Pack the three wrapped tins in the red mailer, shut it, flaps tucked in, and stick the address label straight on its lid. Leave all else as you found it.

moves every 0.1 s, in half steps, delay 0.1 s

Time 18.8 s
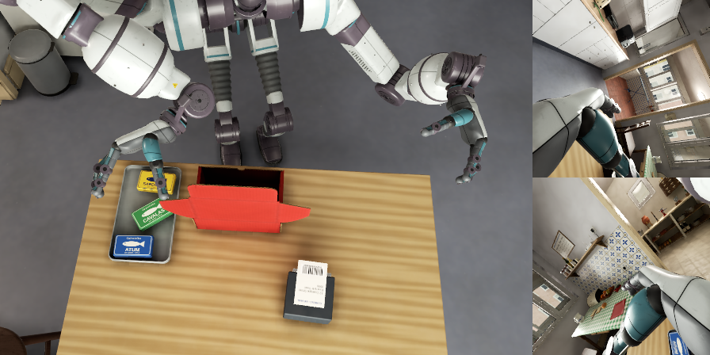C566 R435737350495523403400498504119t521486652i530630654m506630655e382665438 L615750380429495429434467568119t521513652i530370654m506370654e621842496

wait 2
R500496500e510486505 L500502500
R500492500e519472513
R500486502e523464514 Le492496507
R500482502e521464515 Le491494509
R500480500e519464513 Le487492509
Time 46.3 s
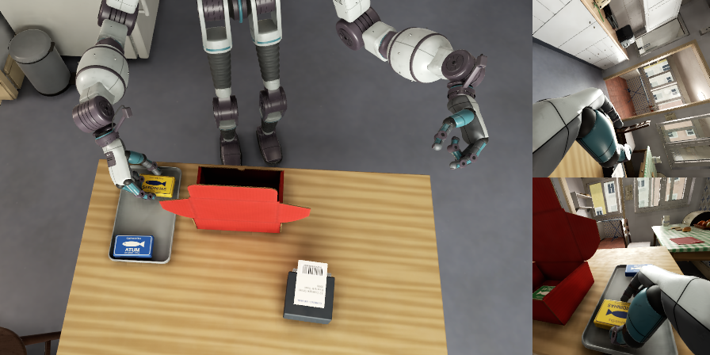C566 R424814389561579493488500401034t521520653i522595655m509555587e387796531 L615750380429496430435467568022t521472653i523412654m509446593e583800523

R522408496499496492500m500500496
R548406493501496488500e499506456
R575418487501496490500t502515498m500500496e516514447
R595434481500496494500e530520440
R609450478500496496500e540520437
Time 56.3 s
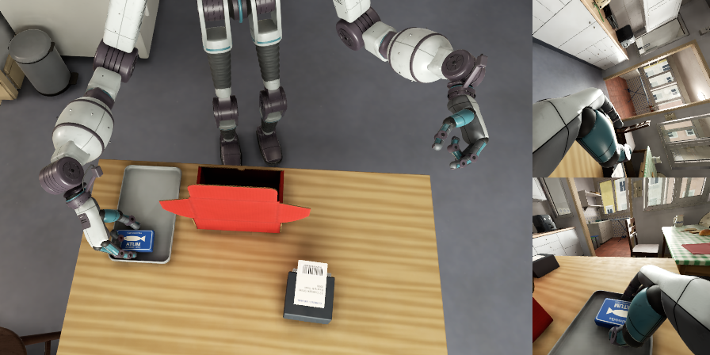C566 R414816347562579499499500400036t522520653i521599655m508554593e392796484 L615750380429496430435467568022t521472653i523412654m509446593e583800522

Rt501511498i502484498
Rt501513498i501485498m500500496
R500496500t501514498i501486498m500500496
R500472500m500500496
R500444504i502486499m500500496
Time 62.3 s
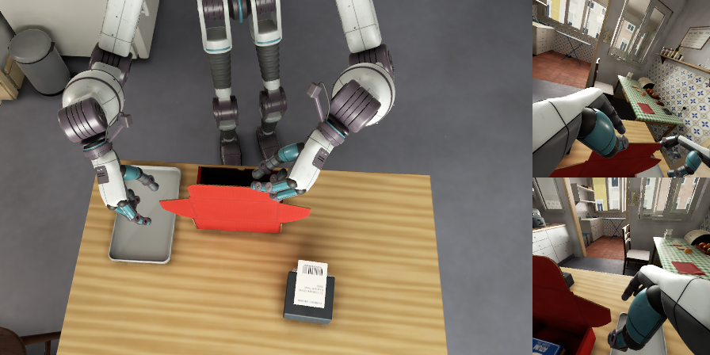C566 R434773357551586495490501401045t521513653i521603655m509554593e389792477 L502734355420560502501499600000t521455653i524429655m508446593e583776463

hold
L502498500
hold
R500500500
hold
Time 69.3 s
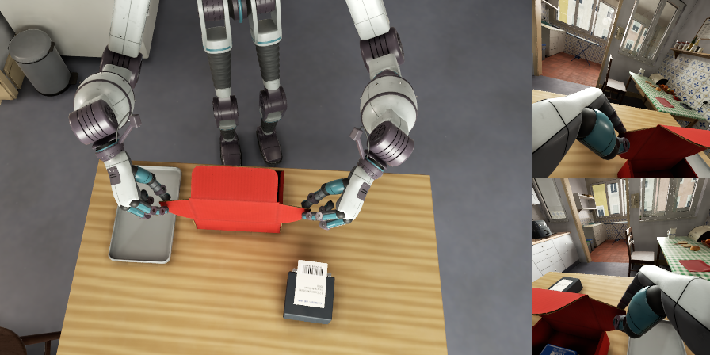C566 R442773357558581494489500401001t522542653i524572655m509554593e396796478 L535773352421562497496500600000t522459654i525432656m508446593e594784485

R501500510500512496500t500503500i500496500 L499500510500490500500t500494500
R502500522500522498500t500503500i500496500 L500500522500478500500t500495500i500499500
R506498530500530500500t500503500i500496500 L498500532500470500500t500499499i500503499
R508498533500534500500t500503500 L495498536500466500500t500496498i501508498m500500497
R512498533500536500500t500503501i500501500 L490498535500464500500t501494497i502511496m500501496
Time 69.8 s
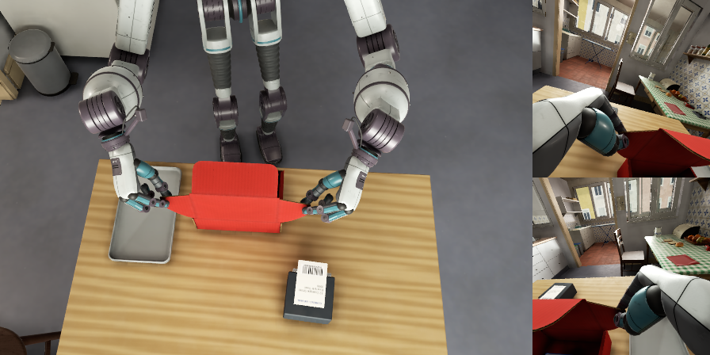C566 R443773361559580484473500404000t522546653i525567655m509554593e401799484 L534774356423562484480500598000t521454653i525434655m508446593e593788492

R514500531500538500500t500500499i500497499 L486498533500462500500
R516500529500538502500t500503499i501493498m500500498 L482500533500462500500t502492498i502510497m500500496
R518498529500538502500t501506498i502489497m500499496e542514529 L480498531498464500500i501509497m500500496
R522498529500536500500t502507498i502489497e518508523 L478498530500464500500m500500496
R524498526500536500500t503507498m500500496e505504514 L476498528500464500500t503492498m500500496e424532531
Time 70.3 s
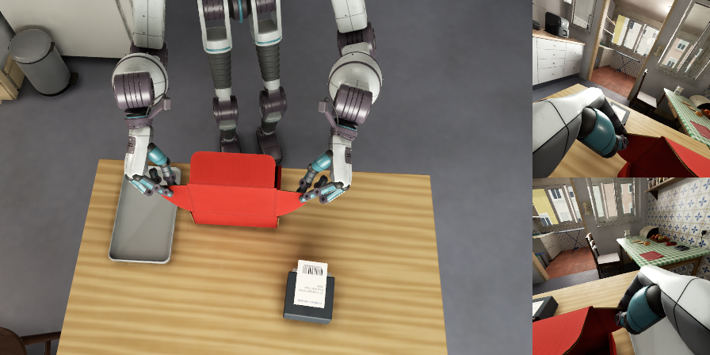C566 R446773368550580466443500418000t520548652i525566655m509554590e414804493 L532773364432562460450500586000t520455653i525437655m508446586e579798505

R528502524502536500500i502489496m500500496e504502506 L472500526500462500500e440522526
R532500522502534500500m500500496e504500496 L469498522500464500500t504491498m500500496e457514519
R529500518500530500500m500500496e499498490 L473498518500470500500e473508510
R523500512500522500500e509500489 L479500514500478500500i501507498m500499497e488504503
R514500505500512500500m500500496e513502491 L486500507500486500500e498500498
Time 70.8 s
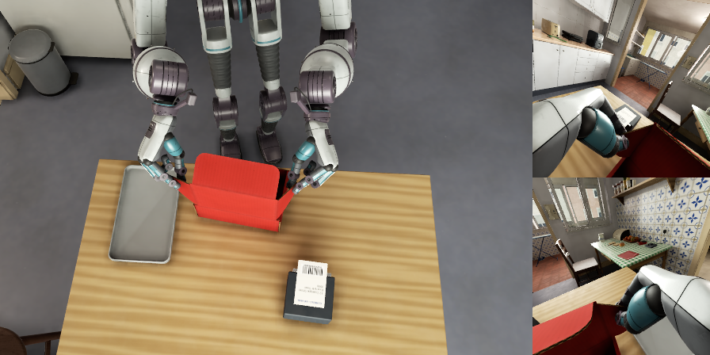C566 R451773373538580452422500438000t520549652i525567655m509554584e415805495 L527773369447562442427500568000t521456654i525438654m508446581e566804511

Re510500493
hold
Rt504505499m500501498
R504498502500500500500t503504499i501492497m500501499 L494500500t501493498i501506498m500499499
R512500505t501501500i500497499 L486500505t500498499i500502499m500500499e514496499
R525500510500498500500t500499500i500501500m500499501 L475502512500502500500t500501500i500499500m500501500e514496503
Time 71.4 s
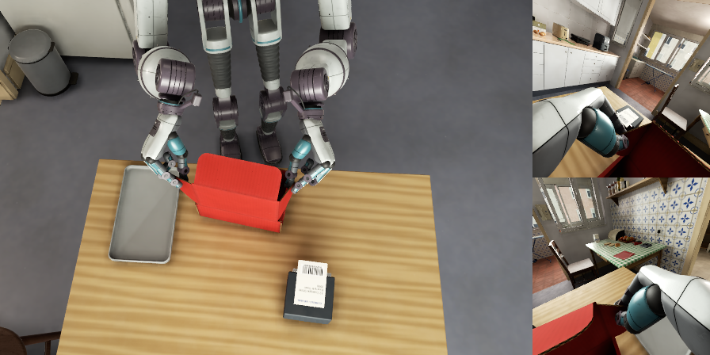C566 R452773373536580451420500441000t520549652i525567655m509555579e416805495 L526773369449562440424500564000t521455653i525436655m508445579e566804511

R537500513500494500500e488496495 L467502514500508500500m500501501e508498503
R545500513500488500500t500498500e479496491 L459502515500514500500t500499500e504500502
R547502509500478500500i500499499e479496489 L455500509500522500500t500499500i499497501e520496495
R550502502502472500500t500497500i500499499e483496491 L452500503500528500500t500500499i499495501e533490486
R548504495500468500500t500493500i499505498m500500503 L460500497500532500500t499501498i499489501m500500504e546482477
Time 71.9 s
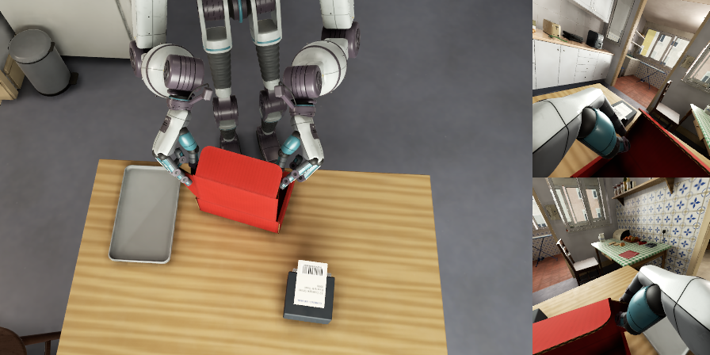C566 R460772376539580454424500435000t520547652i525574657m509554580e414805494 L517773373445562444429501571002t522462655i525434656m508445580e569803512

R539504489500464498500t501488501i499509498m500500507 L467500492500536500500t499504498i500493497m500500507
R523506490500462498500t501486501i498512497m500500508 L481502491500538500500t499509499i498480498m500500507
R510508493502460500500t501486501i498513498m500501514 L494500494500540500500t499510500i498481494m500500507
R492510501502458498500t500487500i498513498m500502512 L514502499500540500500t500511500i497472495m500500503
R476514508502458498500t500488500i498512500m499503512e405470517 L532502504502540502500t500511500i497475496m500500503
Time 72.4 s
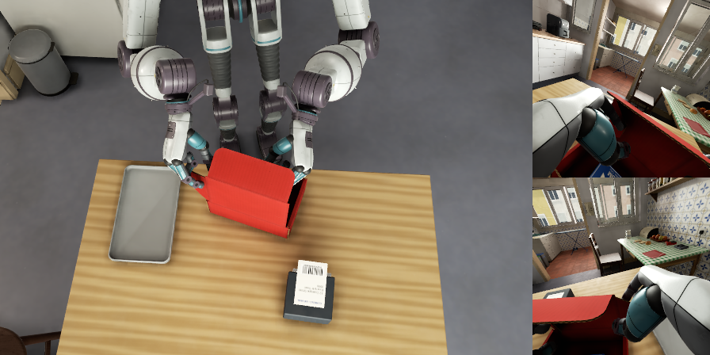C566 R467771376550580468447499415017t521532653i523586653m509553586e405802490 L509773373431562463454501589017t521469653i523416653m509446588e583797505

R463518511502460498500t500488500i499509501m499503509e379456525 L547502507502538502500t501511501i498479498m500500503
R453518509502464496500t501490500m500502508e379450525 L552498504500536500500t501511500i499485499m500500503
R446514502502466496500t500495500i500502501m500501505e398452525 L556498496500534500500t500508500i499491501m500500502
R441510494502468494500t500499500i500500501m500501504 L557498488500532502500t500504500i500499502
R440506480501474486500 L560494474500524504500t499500500i501509504
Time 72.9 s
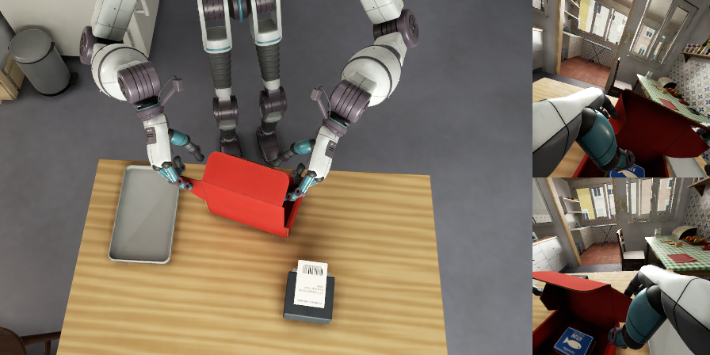C566 R458772379557581486477499403041t521516653i521600654m508555598e378791493 L519774375423562487484500599049t522485653i520385650m508446592e609783503

R435504466498482478500m500500499 L562498464500518504500t500498500i502514504
R432502453496484472500i500499500m500499497 L561498452498516506500t500497500i501512503
R432500443494484470500m500499497 L556496440494516506500i501508501
R451500431490484469500m500499497 L539496429491516509500
R473498428486486471500m500499497e524512470 L521496424487514509500
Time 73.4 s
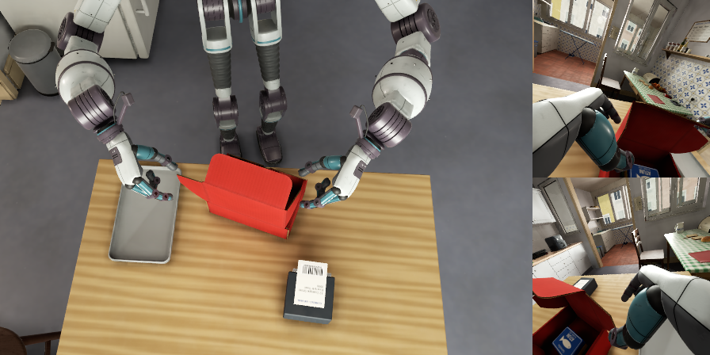C566 R443772370572569496496499400040t521517653i521599655m508555598e366783496 L534773366419559501502502600041t521484653i521399654m508446593e618773496

R491500436486488475500m500499497e534518468 L507498435486510507500
R499498454489492483500m500499497 L501496452488508505500
R500498478493496490500m500500498 L498496474
hold
L500502502
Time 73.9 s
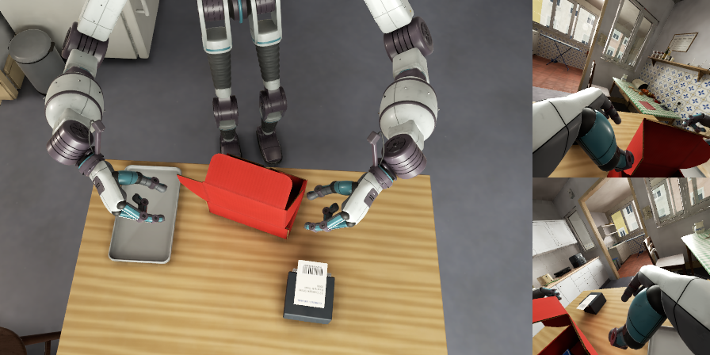C566 R440772357584554498504489401040t521517653i521599655m508554594e371785489 L537771352416554503511511599040t521484653i522401654m508446593e610773484

hold
hold
R500502498
hold
R500500500 L500502500
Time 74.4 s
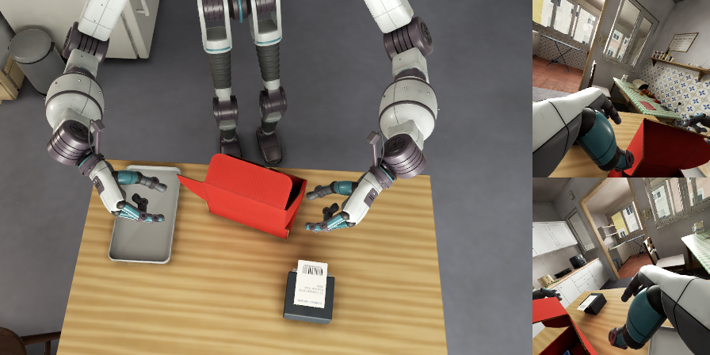C566 R440771357584554497504489401040t521517653i521599655m508554593e371786489 L537771352416554503511511599040t521484653i522401654m508446593e610773484

hold
hold
hold
R502524528504506498500 L507524508502504502500
R506546558508514495500 L513550515504510504500
R510568584510520493500 L520574525509514507500
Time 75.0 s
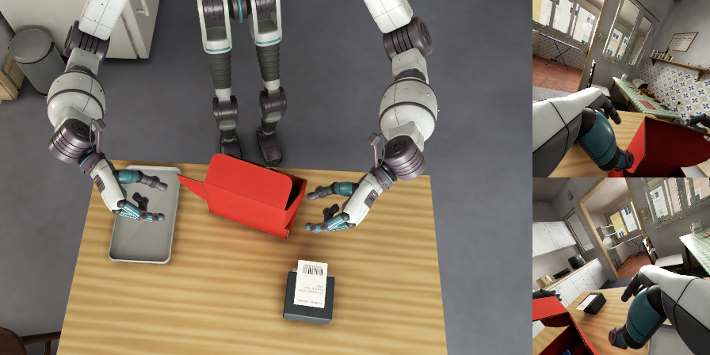C566 R440774360584553496501491400040t521517653i521599655m508554593e371786491 L538775353416554505512510599040t521484653i522401654m508446593e610773484

R514566591510522493500 L524578530509516507500
R521574593509522491500e556536634 L528586530511516507500
R530574588509522491500e576536633 L526588528511516507500
R548566583507524489500 L514578525511516507500
R568552577503524490500 L500562524510516505500
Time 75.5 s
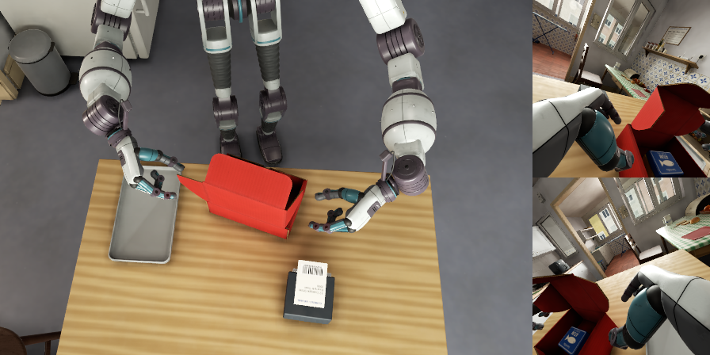C566 R445792382586548483481499402040t521517653i521599655m508554593e383795523 L543795361414546521525504597040t521484653i522401654m508446593e607778487

R579544565499524492500e606520603 L477548522508512501500
R581534544498522494500e578508577 L465530517
R573526517498514496500e538504531 L467514510
R560518494e512504493 L474504508500500500500
R539516485e496504478 L480506505
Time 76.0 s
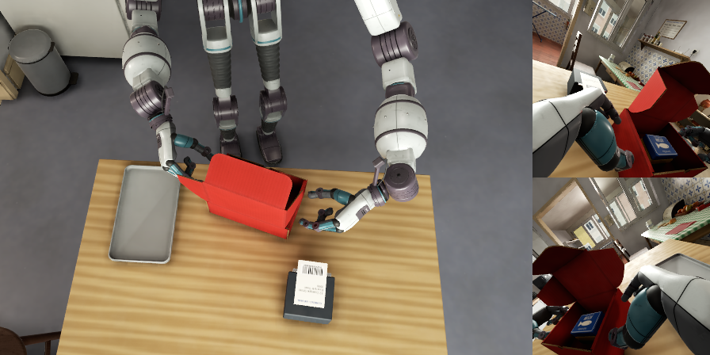C566 R464801393584543467464500407040t521517653i521599655m508554593e405799546 L538803366415544528532501595040t521483653i522401654m508446593e603780487

R525506488e493502480 L482502505
R512500495e493502490 L490500503
Re500502496
L494502502
Rt502500500 Lt502501500
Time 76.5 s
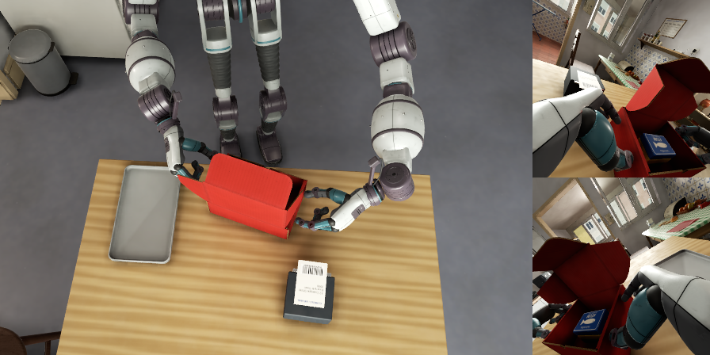C566 R468802391584544468465500406040t520517653i521600655m508554593e403799542 L535804366415544529532500595039t520483653i522401654m508446593e602781487

R504502498
R497502486500494500500i501499500 L488502503500494500500
R486502473500490500500t503500501i501499500 L484502503500488500500
R477502464500486500500 L478502504500486500500
R475502462500486500500 L474502502500486500500t504500500
R475502462500486500500t503502500 L474502502500484500500t504498501
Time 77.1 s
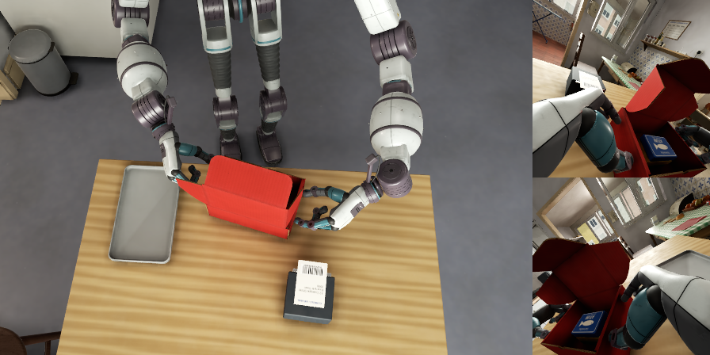C566 R466803387586544473470500405041t520515653i522599654m508554593e393798535 L534804366414544525527500596041t519485653i522401654m508446593e603782490

R477502463500486500500t503503500 L474502504500484502500t505497501
R479500463500486500500 L474502504500484502500
R479502463500486500500t503503500 L472502504498484502500t504498500i500501500
R479502461500486500500 L472502504498484500500t503494500i500504500m500500499
R479502463500486500500 L470502504500484500500t503491500i501508500m500501496
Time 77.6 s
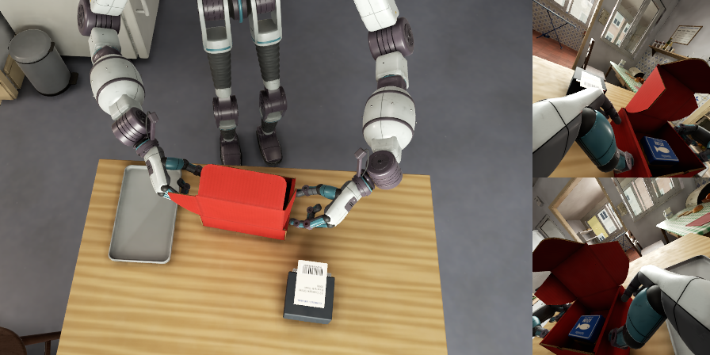C566 R459803378589544484483500402040t521516653i521599654m508554593e373789519 L530804366411544515516500599042t519486653i521401654m508446593e602785496

R481500463500486500500t503502500 L470502504500484502500t502490500i501508500
R484500465500486500500i500501501 L472500504500486502500i501505500m500500496
R490500477 L476500504t503495500i501501500m500500496
R499500490t503502500 Lt502499500i500499500m500500496
Lt502501500i500498500m500499497
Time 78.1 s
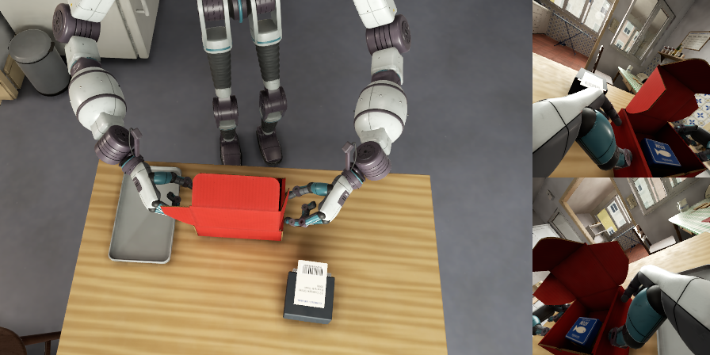C566 R453803370590544494494500400039t521517653i521598655m508554593e362782505 L525804366411544505505500600033t519479653i521406654m509446587e601787501

Rt503501500 Lm500499500
R502498500t502502500i501498500 L492500501t502503500i500498500m500500502
R478494504t501505500i501494499 L496500496m500500503
R453488509t500508500i501490499 L500500494m500500503
R449486510494506500500t499510500i500489500 Lt502502500i500498500m500500503
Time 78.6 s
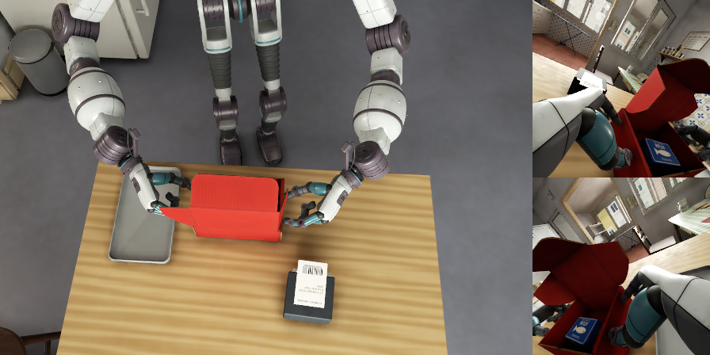C566 R452802370590544494494500400036t522519653i522597655m508554593e361781506 L525804366410544505505500600035t520480653i521404654m509446587e601787501

R461490509484510501500t499500500i499500500 Lt501501500m500500503
R472492508476518504500t500503500i500497500m500500498 Lt501502500i500498500m500500505
R474492504472522506500t500499500m501500500
R472486494473526510500t500504500i500495500m501500500e548534557 Lt501503500m500500502
R473478482479528514500t500505500i500496500m500500501e577554547 L500500500t501502501
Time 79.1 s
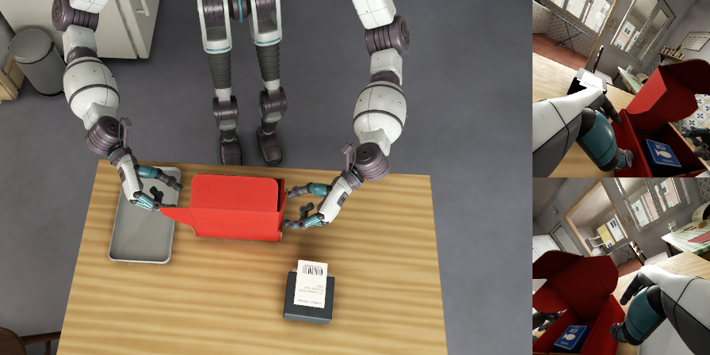C566 R442800372587545478483485403025t521526653i522588655m509554592e361781517 L525804366410544505505500600038t521482653i521401654m508446593e601787500

R477452464499522516500
R482430449519514517500t500502500i500498500
R484406439531502512500t501505499i501494499m500500498
R486408443533492508500t500499500i500500501m500501500
R491420455528486506500t500501500i500501500m500500501 Lt500499499
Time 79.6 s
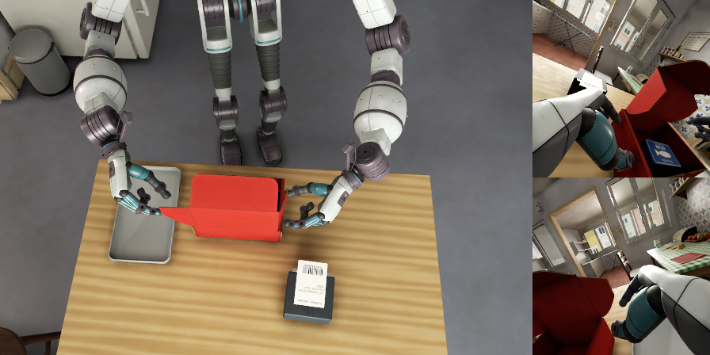C566 R436786362577556468472485405017t522531653i523583655m509554592e376791512 L525804366410544505505500600040t522484654i521401654m508446593e601787500

R494438468522486504500m500500501
R499464484
R500486494504496500500
Lt500499500
R500498500500500500500
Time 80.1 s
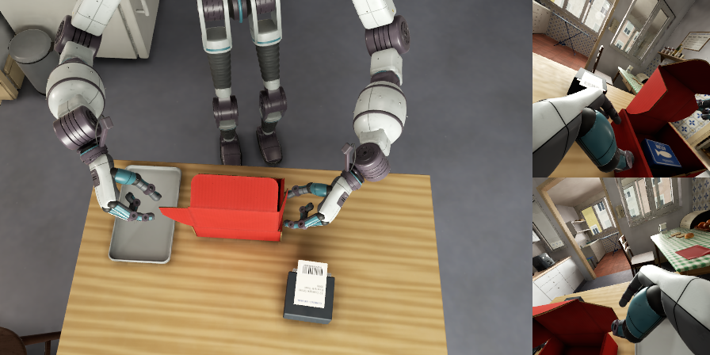C566 R435773355577561484480500402017t522532653i523584655m509554593e366782493 L525804366410544505505500600040t521484653i521401654m508446593e601787500

R500500500
hold
hold
hold
hold
L500498502
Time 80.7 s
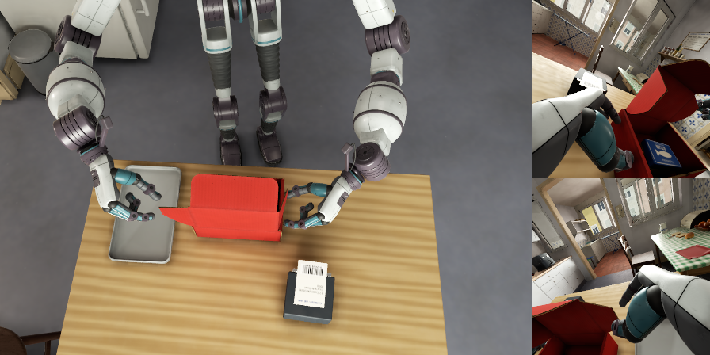C566 R435773355577561484480500402017t522532653i523584655m509554593e366782492 L525804366410544505505500600039t521483653i521401654m508446593e601787500

hold
hold
hold
R506498496t500502500i500499500
R515498489t500505500i500496500
R525498488
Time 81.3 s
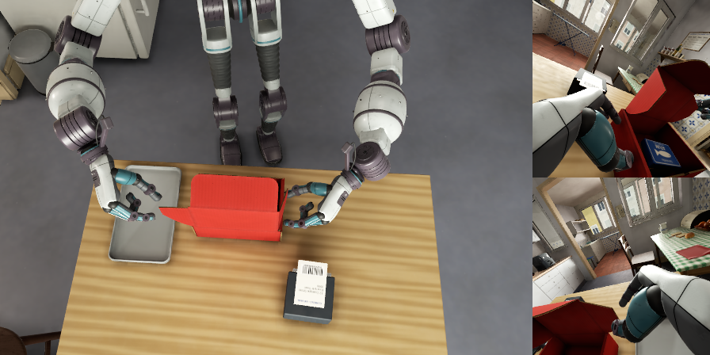C566 R435773355577561484480500402016t522533653i523583655m509554593e366782492 L525804366410544505505500600039t521483653i521401654m508446593e601787500

R531500492t499504500i500496500
R528498496t500504500i501496500
R520500499t500504500i501496500
R510500497t500504500i500496500
Rt500504500i500496500
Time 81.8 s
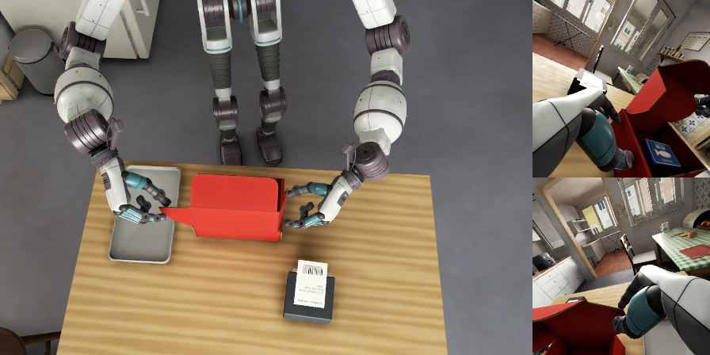C566 R442773353577561484480500402006t522540653i524577655m509554593e369784489 L525804366410544505505500600039t521483653i521401654m508446593e601787500

Rt500504500i500496500
Rt500504500i501496500
Rt500504500i501496500
R500498504t500504500i501496500
R503500512500510500500t499504500i500496500
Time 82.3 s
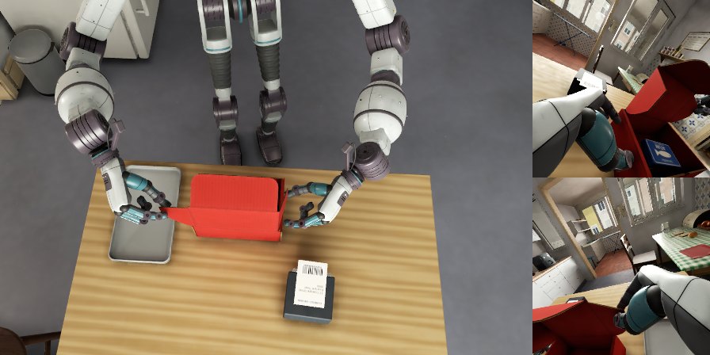C566 R442773353577561484480500402000t522545653i525571655m509554593e370784488 L525804366410544505505500600039t521483653i521401654m508446593e601787500

R506500522500524500500t500504500i500496500 L498500500
R510500531500534500500t500504500 L496500500
R515498535500538500500t500502499i500497499 L494500500
R518498535500540500500t501505498i501494498m500500497
R520498533500540500500t502508497i502490496m500499496
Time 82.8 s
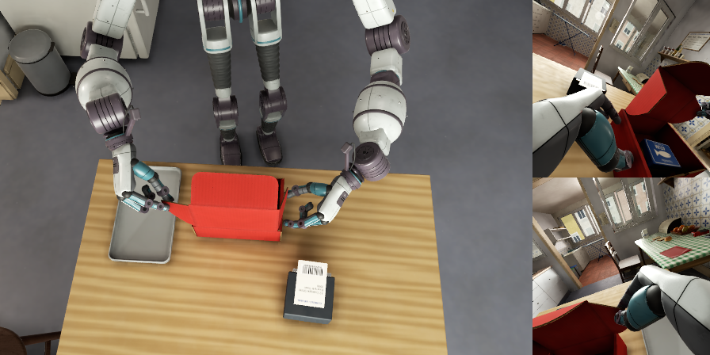C566 R444773359571561466457500410000t521549653i524569655m509554593e380792497 L525804366410544505505500600039t520483653i521401654m508446593e601787500

R524498530500540500500m500500496 L496500500500498500500t501501501
R526498530500538500500i502490497m500500496 Lt502500501
R530498528500538500500t501507498m500500496 Lt502500501
R530498524500538500500m500500496e595526517
R529498518502534500500m500500496e554512504 L496502500t503500500
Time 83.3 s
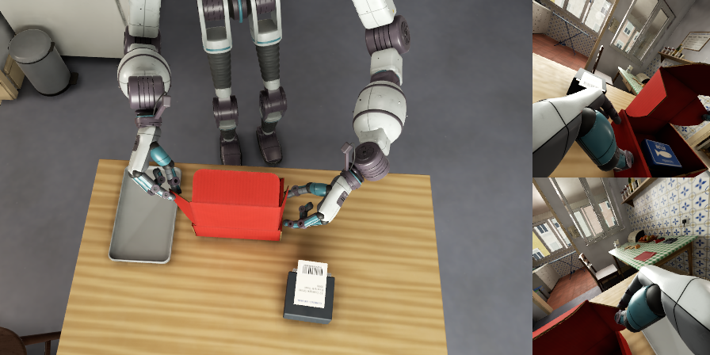C566 R448773365556561444430500429000t521550653i525569655m509554586e408804506 L525803366410544505505500600040t520484654i521401654m508446593e601787500

R523498514502526500500e520504495
R513498507500514500500m500500496e506500494
Lt503499500
hold
Rm500501498
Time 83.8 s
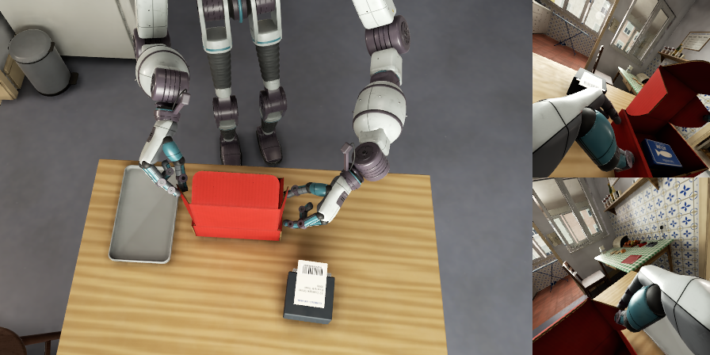C566 R452773367547561436419500441000t521549653i525568655m509554580e415806507 L525804366410544505505500600040t521484653i521401654m508446593e601787500

R504500502t501506498i501492497
R512502503500496500500t500502499i500497499m500501500e486498499 Lt502498500
R523504506500494500500t500499500i500501500m500499501e474494498
R533504510500490500500e476494498
R541502511500486500500t500499500e484496497
R545502509500478500500i501499499
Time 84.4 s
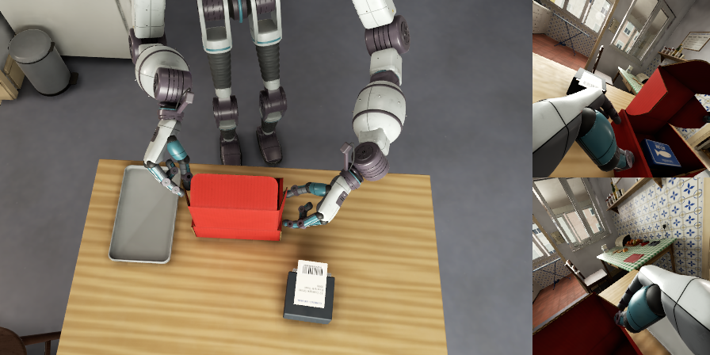C566 R456773368549561438421500438000t522548653i524572656m509554580e412805506 L524804366410544504505500600040t521484653i521401654m508446593e601787500

R546500503500472500500t499498499i500500499
R540500495500470500500t499496499i500502498m500500503
R535500489500468500500t499492499i500503498m500500506 Li500500501
R527500486500468500500t499489500i499507498m500500505 Lt501499499
R521500486500470500500t500489500i499511498m500500508
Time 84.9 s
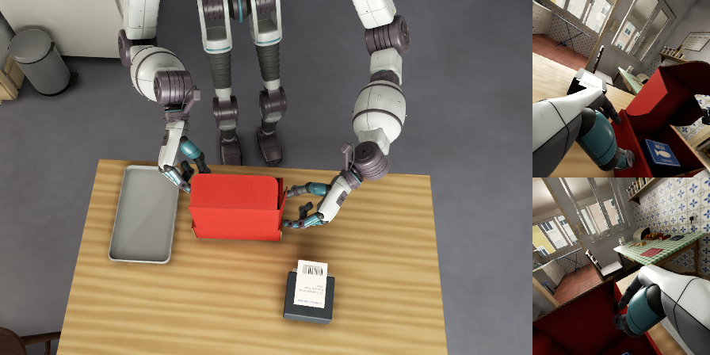C566 R467773369561562450437500422005t522541653i524578655m509554583e403803502 L524804366410544504505500600039t522483653i521401654m508446593e601787500

R511500491500472498500t500490500i498513498 Li501500500
R500502498500472498500t500489500i498515499m500500506 Lt499501501
R485502509500470500500t500489500i498517499
R469502518500468500500t500490500i498516499e386442500 Li501499500
R455502521500468500500t500493500i499512500e376430505 Lt499500500
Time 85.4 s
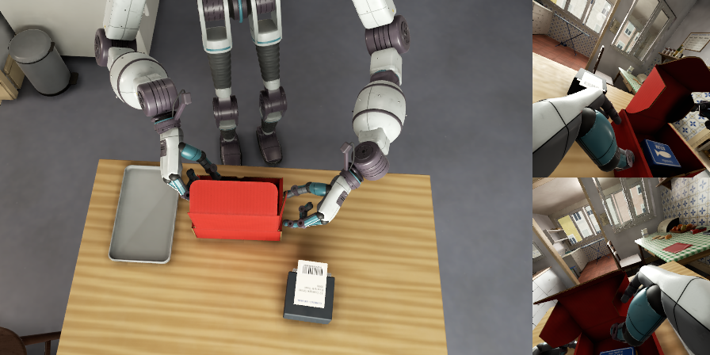C566 R469773369572562467458500409032t521524653i521598652m509554592e387796497 L525804366410544504504500600039t522483653i521401655m508446593e601787501

R447502518500468500500i500506501e380422506 L502498500
R445502510500468500500i500501501e386416502 L526492500498502498500
R442500500500470498500i501498502e393410496 L550482494498502496500
R439502484502478498500i501494502e411418488 L555462482493502492500i500501500
R437500466502484496500i501492501e432428481 L540436465489502487500i499501500
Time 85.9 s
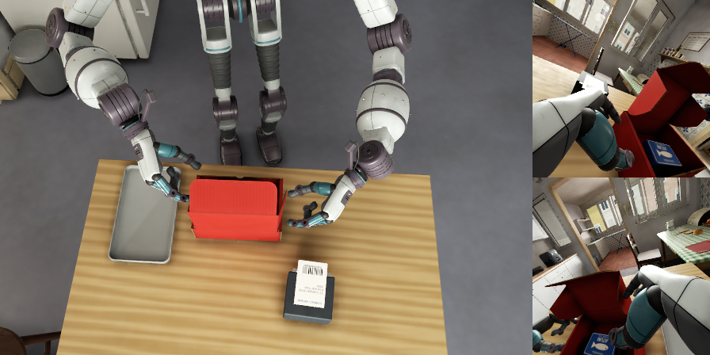C566 R457773373578562488485499401044t521516653i520608653m509554593e357776497 L529802365411545504505501600040t521483653i522400655m508446593e603786501

R434500453500484494500i500493500e448436474 L523416452487502483500
R432500443495484492500i500496500 L514406445489502483500
R447498432489484493500 L510410447491502485500e524454436
R469494424485486491500 L512414449491502487500
R489492431483488493500 L511430459493502490500
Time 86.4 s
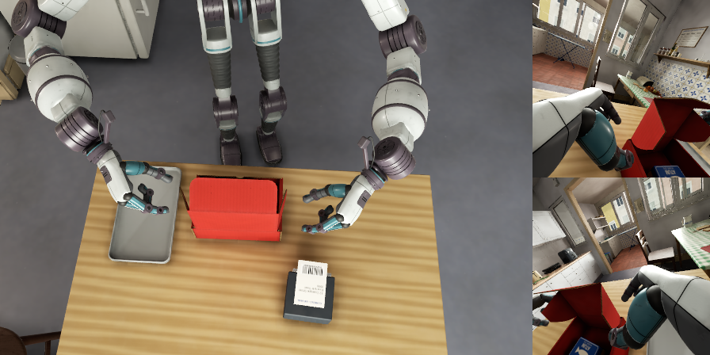C566 R441773361582558498499497400040t521516653i521600654m509554593e346762490 L536782354417556501508510599039t521483653i521401655m508446593e609776488

R498492446486492495500 L510450469493502492500
R502496472490496497500 L503474486
R501498492496498498500
L498498502
hold
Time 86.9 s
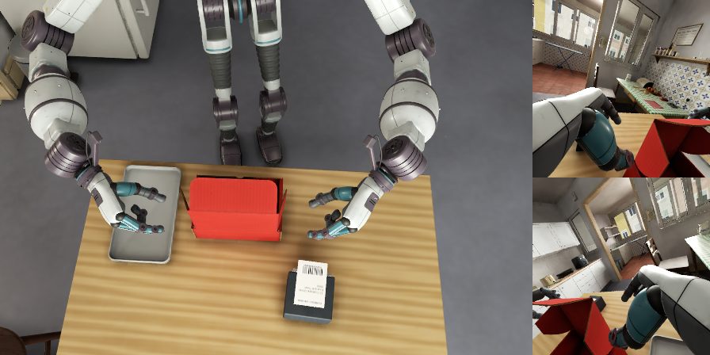C566 R440771350584554498506487401040t521516653i521599655m509554593e351766481 L538772347421561499509513599039t521483653i521401655m508446593e611770481

R502500500 L498500500
R514500503500498500500 L482498501500502500500
R526498506500496500500 L464494505500506500500
R535496508500496500500 L452492505500508500500
R535496508500494500500 L452492507500508500500
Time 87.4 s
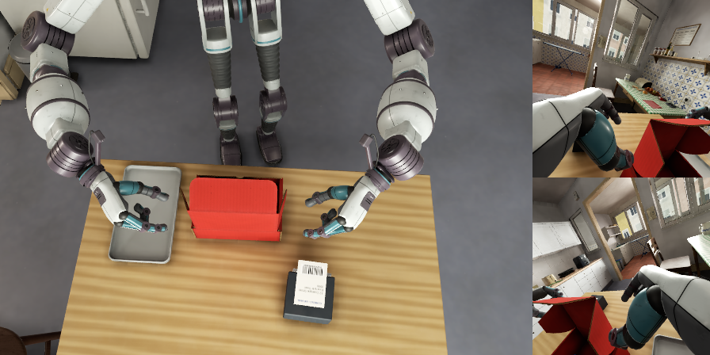C566 R443771351584554499507487401040t521516653i521599655m509554593e352766481 L534771348421561501511513598039t521483653i521401655m508446593e610771480

R539496511498494500500 L455494509498508500500
R545496513494492498500 L455496513494508500500
R549498513492492499500 L453498513492508501500
R547496509492490499500 L455498511490508503500
R544494505490488499500 L456496505490510503500
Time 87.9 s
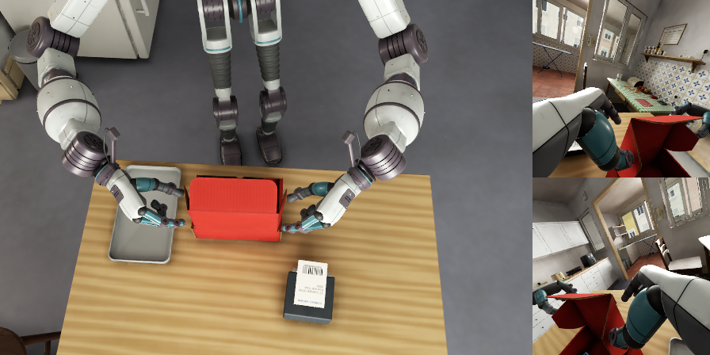C566 R453770353585553502513484402040t521516653i521599655m509554593e356769478 L522770351421561504518517597039t521483653i521401655m508446593e606773477

R542496501490488499500 L460498503492512503500
R526498498 L474498500
R510498497498498498500t501501500 L492498501498502500500
hold
L500500502t501501500
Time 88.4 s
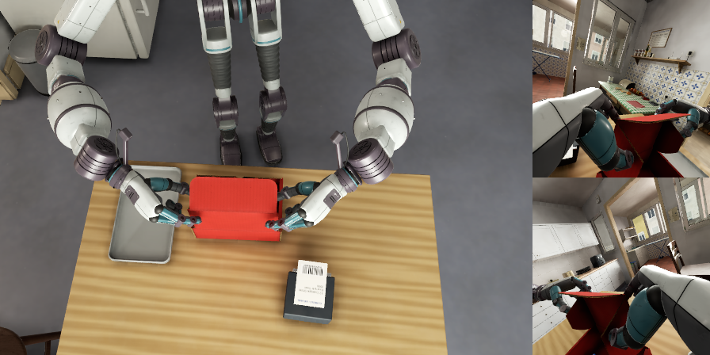C566 R461769354585553505520478405040t521516653i521599655m509554593e360772475 L514769351421560506524522594039t521483653i521401655m508446593e602774475

hold
R500502502498500500500t501499500i500502500 L500502502498500502500t501502500i500498500
R499506516488500497500 L501504516488500505500t501502500
R498508534475498494500t501498500i500501500 L504508534474502508500t501502500
R499512548465496492500 L505514548467504508500
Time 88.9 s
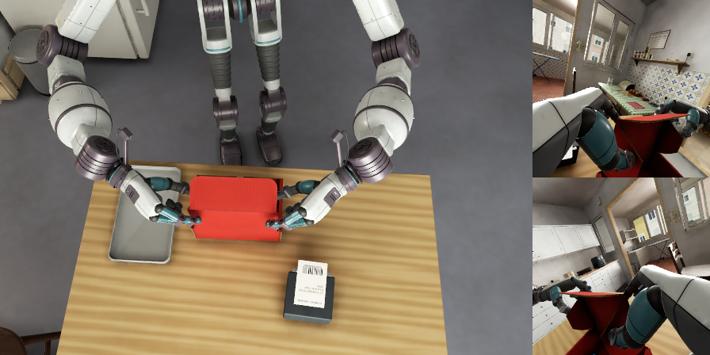C566 R461770354585552504520474405041t522516653i521601655m509554593e361774477 L515769352420560504524526594041t522484653i521400655m508446593e601776477

R500512550461496491500 L506516550463504511500t500501500
R497518546461496489500 L505522548463504511500
R497524542463494489500 L505526544463506513500t499500500
R499528538463492489500t500499501 L503528540463508513500
R500530534463490489500 L502530534463510513500
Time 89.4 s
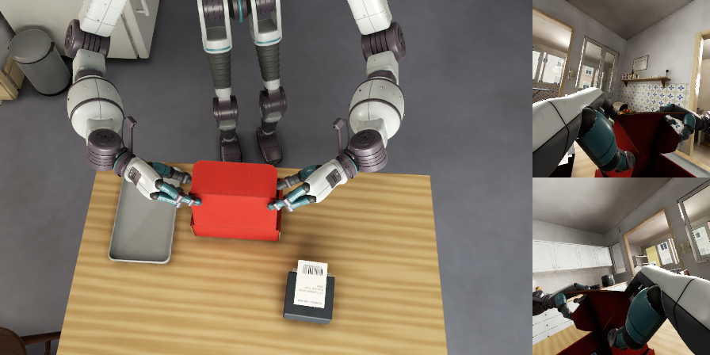C566 R460773366589545491520444419043t522515653i521602655m509554593e373788495 L516773363415552490524555580043t522486653i521398655m508446593e595788495

R502532530465488488500i501498500 L502534530465512513500t500499500
R502532526467486488500t500501500 L502534526467514514500i500501500
R501530520471484490500t500505499i501495500m500500499 L502532522471516512500
R501524514475486492500t500508499i501491500m500500496 L499526516477514510500
R500514506486490495500t500509499i501490500 L499514508486510507500i500502500
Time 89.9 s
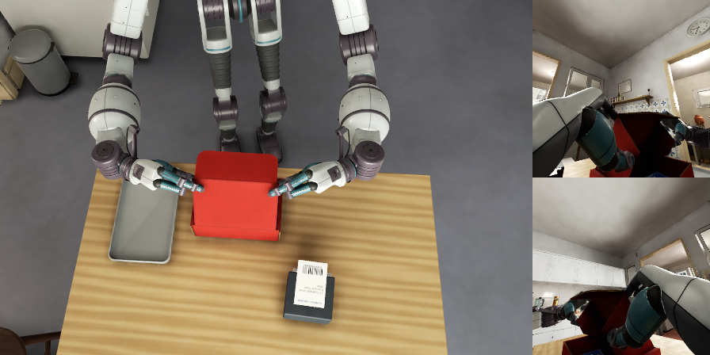C566 R461780373593533488520421442043t522515654i522602655m509554593e394800502 L516780371409538485523579557043t521485653i521398655m508446593e580798501

Rm500500496 L500508502496504502500
Rm500500496 Li501500500
R500502502t500501500i500496499m500500496 Li500499500
Rm500500497
Rt500499501i500498500
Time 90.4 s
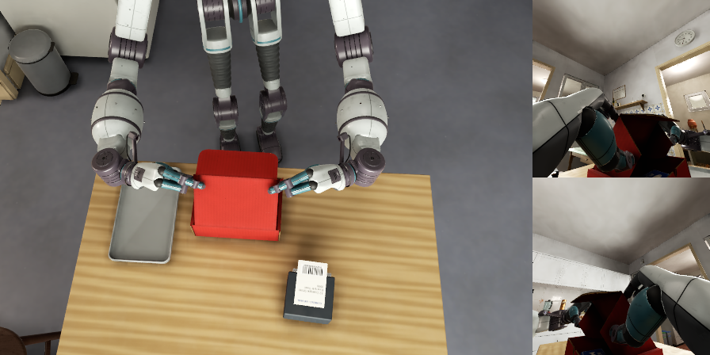C566 R461782374595530490521417448033t522522653i522597655m509554586e397801500 L516782372407535486523583551042t521485653i522399655m508446593e577798500

Rt500498500i500499500m500500501
R498500500504496502500t500498500m500500502 L500498500504506498500t500502500i500498500
R494500502510486503500t500495500i500502500m500500505 L502498498510518495500t500503500
R492498503517480507500t500493500i500504500m500500506 L506496496515526491500
R490500501519476511500t500493500i500505500m500500506 L510498493517530489500t500501500
